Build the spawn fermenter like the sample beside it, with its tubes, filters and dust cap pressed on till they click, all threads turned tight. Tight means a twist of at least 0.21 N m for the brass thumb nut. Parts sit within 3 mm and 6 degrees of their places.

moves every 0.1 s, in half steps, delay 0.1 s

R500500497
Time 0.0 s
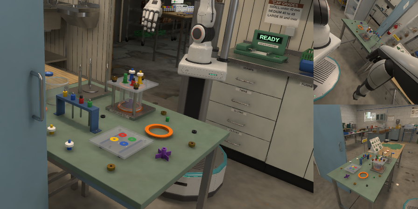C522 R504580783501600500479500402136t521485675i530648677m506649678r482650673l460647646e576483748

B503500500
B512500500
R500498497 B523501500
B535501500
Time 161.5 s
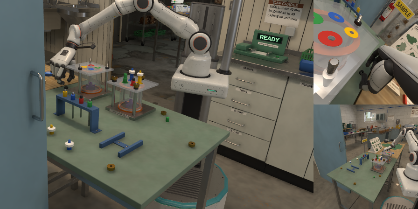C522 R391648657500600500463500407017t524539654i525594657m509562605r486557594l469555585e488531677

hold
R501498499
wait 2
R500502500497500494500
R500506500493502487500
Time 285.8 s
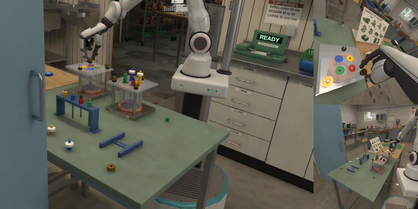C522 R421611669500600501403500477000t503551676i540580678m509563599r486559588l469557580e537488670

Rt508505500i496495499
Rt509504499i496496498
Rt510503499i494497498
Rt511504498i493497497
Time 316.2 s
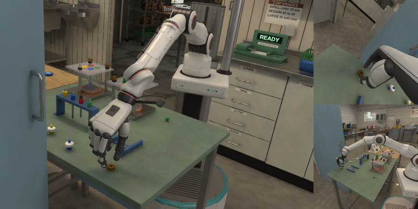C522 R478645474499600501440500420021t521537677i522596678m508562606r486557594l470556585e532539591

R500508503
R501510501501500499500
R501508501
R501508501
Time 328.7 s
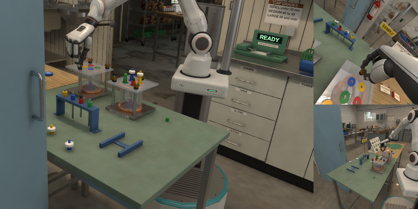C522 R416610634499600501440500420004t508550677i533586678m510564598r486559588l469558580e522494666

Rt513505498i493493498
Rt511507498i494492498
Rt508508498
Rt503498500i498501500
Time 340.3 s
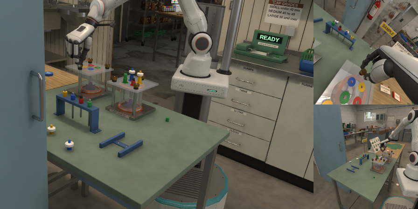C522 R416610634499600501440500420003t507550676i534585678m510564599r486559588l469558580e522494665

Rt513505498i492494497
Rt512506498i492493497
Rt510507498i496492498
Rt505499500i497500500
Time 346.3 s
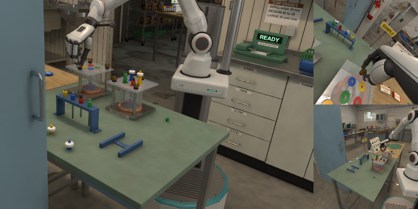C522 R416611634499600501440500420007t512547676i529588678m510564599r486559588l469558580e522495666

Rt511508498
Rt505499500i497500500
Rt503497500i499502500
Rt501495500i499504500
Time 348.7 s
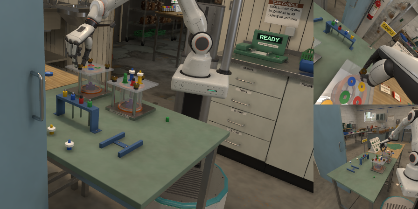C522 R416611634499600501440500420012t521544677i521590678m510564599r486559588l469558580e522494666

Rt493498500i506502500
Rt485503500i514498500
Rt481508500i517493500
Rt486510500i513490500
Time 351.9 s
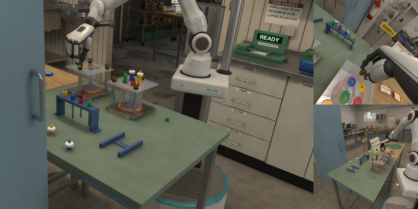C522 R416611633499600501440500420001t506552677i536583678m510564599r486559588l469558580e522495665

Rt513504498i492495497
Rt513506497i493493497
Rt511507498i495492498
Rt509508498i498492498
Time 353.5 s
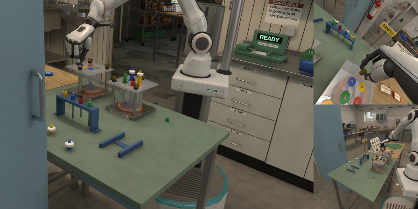C522 R416611634499600501440500420000t503554676i539581678m510564599r486559588l469558580e522495665

Rt509502500i494496498
Rt511503499i494496497
Rt512503498i493496497
Rt512504498i492495497
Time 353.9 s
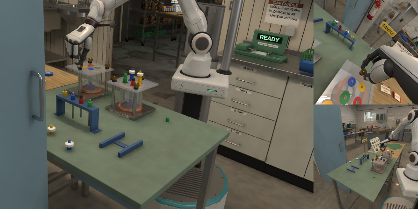C522 R416611634499600501440500420004t508550677i533585678m510564599r486559588l469558580e522495665

Rt512505498i492494498
R503498500t511507498i493493498
Rt510508498
Rt504499500i498501500
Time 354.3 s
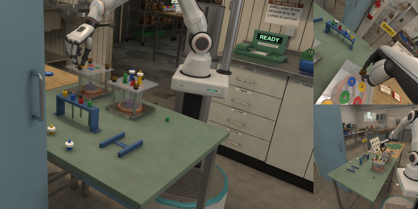C522 R416611634499600501440500420010t519545677i522589678m510564599r486559588l469558580e522495666

Rt502496500i499504500
Rt501495500
Rt495497500i504502500
Rt487501500i512499500
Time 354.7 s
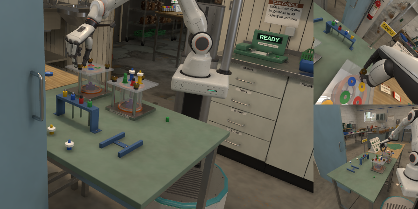C522 R416611634499600501440500420015t521542677i521592678m510564599r486559588l469558580e522495666

Rt481507500i517494500
Rt484510500i515491500
Rt493510499i507491499
Rt503510499i499491498
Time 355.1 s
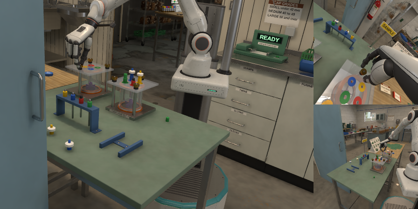C522 R416611634499600501440500420005t501548677i540585678m510564599r486559588l469558580e522495665

Rt508510499i495491498
Rt508505500i495493499
Rt507503500i495495499
Rt508503500
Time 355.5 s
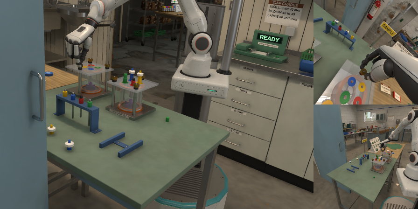C522 R416611634499600501440500420000t504554677i538581678m510564599r486559588l469558580e522495665

Rt509503499i494496497
Rt511503498i493496497
Rt512503498i492496497
Rt513504498i492495498
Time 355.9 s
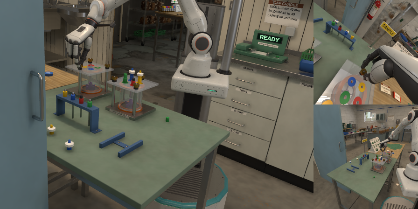C522 R416611634499600501440500420004t508550677i533585678m510564599r486559588l469558580e522495666

Rt512506498i493493498
Rt510508498i495492498
Rt505499500i497500500
Rt503497500i499503500
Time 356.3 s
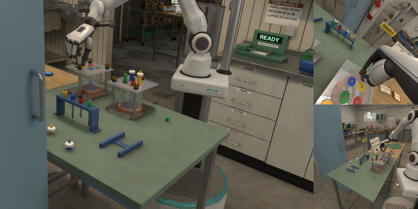C522 R415611634499600501440500420010t520545677i522589678m510564599r486559588l469558580e522495666

Rt502495500i499504500
Rt498497499i502503499
Rt490500499i509500499
Rt483505500i516495500
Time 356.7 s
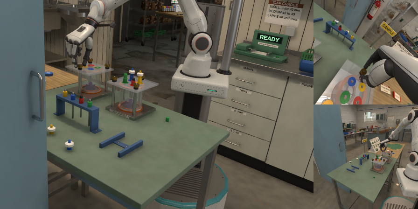C522 R416611634499600501440500420016t520541676i523593678m510564599r486559588l469558580e522495666

Rt482509500i516491500
Rt489510500i510491500
Rt499510500i502492499
Rt506509499i496491498
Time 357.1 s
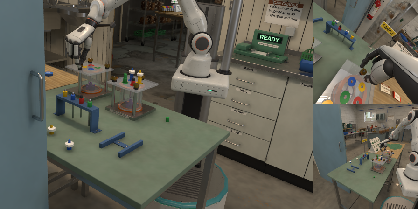C522 R416611634499600501440500420002t500550676i541583678m510564599r486559588l469558580e522495665

Rt508509499i494491498
Rt507504500i495494499
Rt508503500i496495498
Rt509502500i494496498
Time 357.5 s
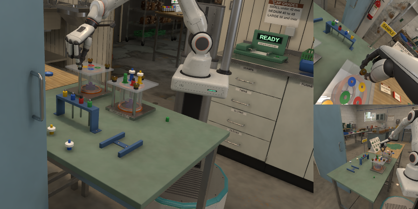C522 R416611634499600501440500420000t504553676i538581678m510564599r486559588l469558580e522495665

Rt511502499i493497497
Rt512503498i492496497
Rt513504498i492495497
Rt513505498i493493498
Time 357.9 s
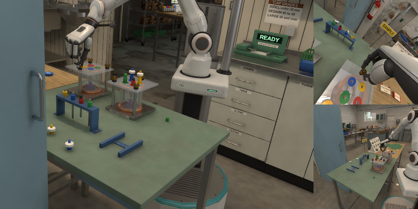C522 R416611634499600501440500420006t511548676i530587678m510564599r486559588l469558580e522495666

Rt511507498i494492498
Rt509508498
Rt504498500i498501500
Rt502495500i500504500
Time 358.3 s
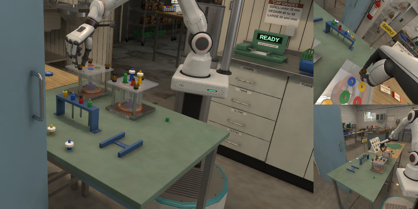C522 R416611634499600501440500420010t521545677i522589678m510564599r486559588l469558580e522495666

Rt500495499i500504499
Rt493498499i506502499
Rt485503500i513498500
Rt481508500i517493500
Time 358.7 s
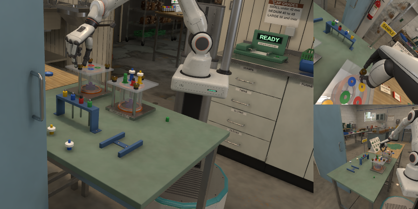C522 R416611634499600501440500420016t517541676i525593678m510564599r486559588l469558580e522495666

Rt486510500i513490500
Rt495510500i505491499
Rt504509500i498491499
Rt508509499i495491498
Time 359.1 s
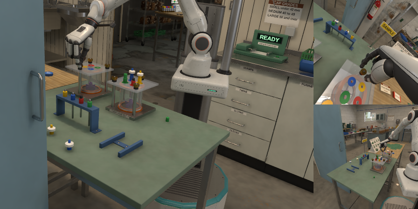C522 R416611634499600501440500420000t501552676i541582677m510564599r486559588l469558580e522495665

Rt508505500i495494499
Rt507503500i495495498
Rt508503500i494495498
Rt510503499i494496497
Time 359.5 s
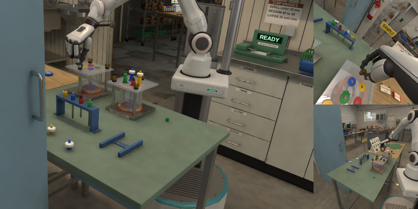C522 R416611634499600501440500420000t505552677i537583678m510564599r486559588l469558580e522495665

Rt511503498i493496497
Rt512504498i492495497
Rt512505498i492494498
R503498500t511506498i493493498
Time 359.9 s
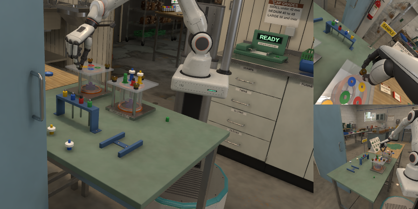C522 R416611634499600501440500420007t513547677i528588678m510564599r486559588l469558580e522495666

Rt510508498
Rt505499500i498500500
Rt503496500i499503500
Rt501495500i499504500
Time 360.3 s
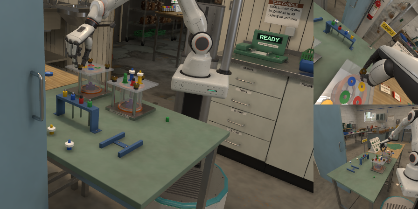C522 R416611634499600501440500420011t521544677i522590678m510564599r486559588l469558580e522495666

Rt496497499i503503499
Rt488501500i511500500
Rt482506500i516494500
Rt483510500i515491500
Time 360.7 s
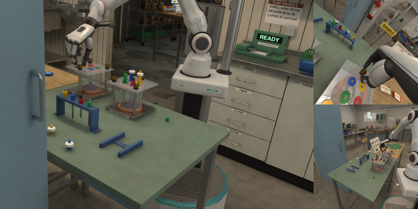C522 R416611634499600501440500420015t513541677i529592678m510564599r486559588l469558580e522495666

Rt491510499i508491499
Rt501510499i501491499
Rt507509499i496491498
Rt508508499i495491498
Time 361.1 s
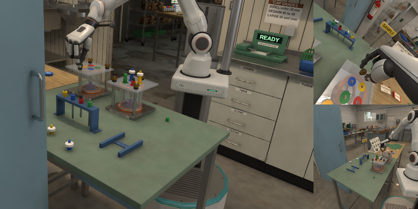C522 R416611634499600501440500420000t503554676i540581678m510564599r486559588l469558580e522495665

Rt507503500i495495498
Rt508502500i495496498
Rt509502500i494496498
Rt511502499i493496498
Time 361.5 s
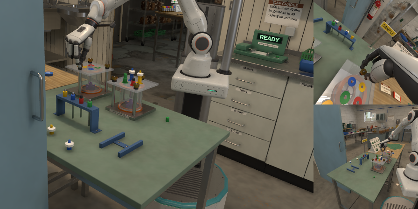C522 R416611634499600501440500420000t505552676i536583678m510564599r486559588l469558580e522495665

Rt512503498i492496497
Rt513504498i492495497
Rt512506498i492493497
Rt511507498i495492498
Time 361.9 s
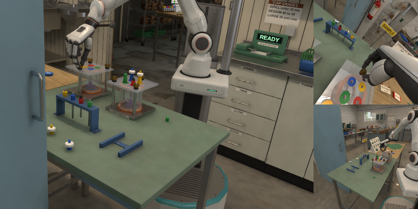C522 R416611634499600501440500420008t515546676i527588678m510564599r486559588l469558580e522495666

hold
Rt504497500i499502500
Rt502495500i499504500
Rt499495500i500504500
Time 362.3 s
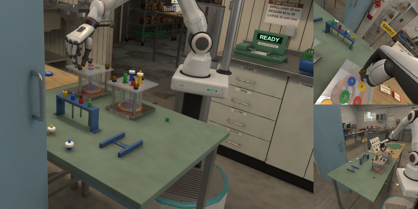C522 R416611634499600501440500420012t521544676i522590678m510564599r486559588l469558580e522495666

Rt491498500i507501500
Rt484504500i515496500
Rt482509500i517492500
Rt488510499i512491499
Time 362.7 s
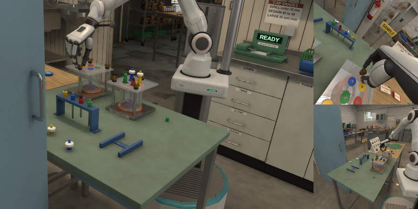C522 R416611634499600501440500420013t509543677i533590678m510564599r486559588l469558580e522495666

Rt497510500i503491499
Rt505509499i497491498
Rt508509499i495491498
Rt507504500i495494499
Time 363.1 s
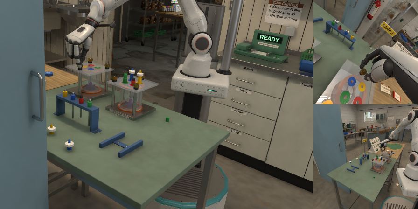C522 R416611634499600501440500420000t503554676i539581678m510564599r486559588l469558580e522495665

Rt507503500i495495498
Rt509503500i495496498
Rt510503499i494496497
Rt512503498i493496497
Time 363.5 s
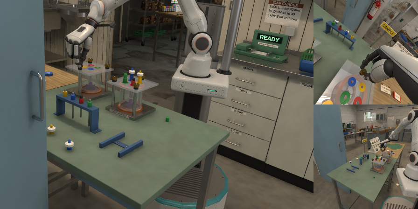C522 R416611634499600501440500420001t506551677i536584678m510564599r486559588l469558580e522495665

Rt513503498i492495497
Rt513505498i492494498
R503498500t511507498i493492498
Rt509508498i496492498
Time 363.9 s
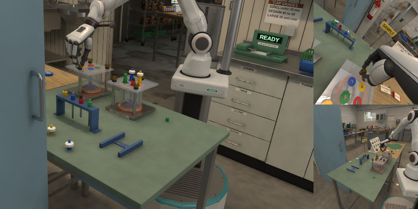C522 R416611634499600501440500420008t515546676i527588678m510564599r486559588l469558580e522495666

Rt504498500i497501500
Rt502495500i499504500
hold
Rt495497500i505503500
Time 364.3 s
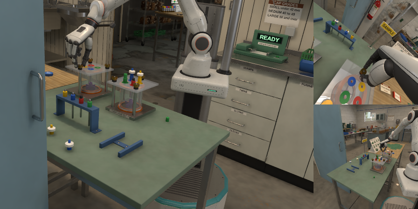C522 R416611634499600501440500420014t521542677i521591678m510564599r486559588l469558580e522495666

Rt487502500i512499500
Rt482507500i517493500
Rt484510499i515491499
Rt493510499i507491499
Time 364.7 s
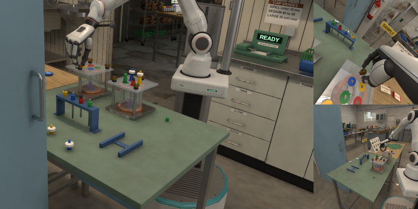C522 R416611634499600501440500420010t506545677i537588678m510564599r486559588l469558580e522495666

Rt502509500i499491499
Rt507509499i494491498
Rt508505500
Ri495495498
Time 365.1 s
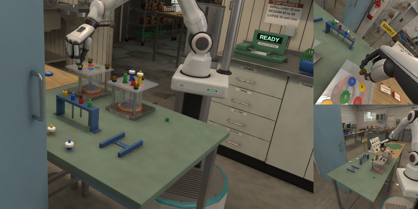C522 R416611634499600501440500420000t504554676i539581678m510564599r486559588l469558580e522495666

Rt508503500i495495498
Rt509503499i494496498
Rt511503499i493496498
Rt512503498i492495497
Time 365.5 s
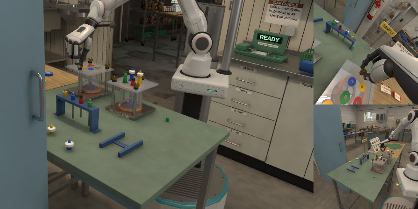C522 R416611634499600501440500420003t508550677i534585678m510564599r486559588l469558580e522495666

Rt512505498i492494497
Rt512506497i493493497
Rt510508498
Rt505499500i497500500
